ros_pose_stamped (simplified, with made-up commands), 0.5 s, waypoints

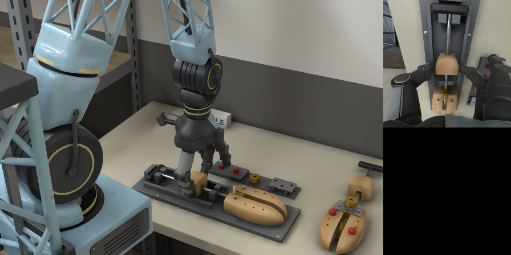R 440 -9 53, 1 2 -100, 99 16 2, 51, tips 0 -39 176, 30 101 174, 0 36 178, -30 100 174. Camera -390 -672 795, 67 55 -49, 63 -78 -1
pose: {position: {x: 0.4397, y: -0.0088, z: 0.0529}, orientation: {x: -0.647, y: -0.763, z: -0.013, w: 0.003}}
gripper: {position: 0.0513}
thumb: {thumb_x: 0.0000, thumb_y: -0.0386, thumb_z: 0.1758}
index: {index_x: 0.0303, index_y: 0.1007, index_z: 0.1742}
middle: {middle_x: 0.0000, middle_y: 0.0360, middle_z: 0.1782}
ring: {ring_x: -0.0303, ring_y: 0.1003, ring_z: 0.1744}

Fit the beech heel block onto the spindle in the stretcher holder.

pose: {position: {x: 0.4424, y: -0.0105, z: 0.0749}, orientation: {x: -0.637, y: -0.771, z: -0.013, w: 0.004}}
gripper: {position: 0.0677}
thumb: {thumb_x: 0.0000, thumb_y: -0.0476, thumb_z: 0.1758}
index: {index_x: 0.0303, index_y: 0.1119, index_z: 0.1675}
middle: {middle_x: 0.0000, middle_y: 0.0447, middle_z: 0.1778}
ring: {ring_x: -0.0303, ring_y: 0.1123, ring_z: 0.1669}
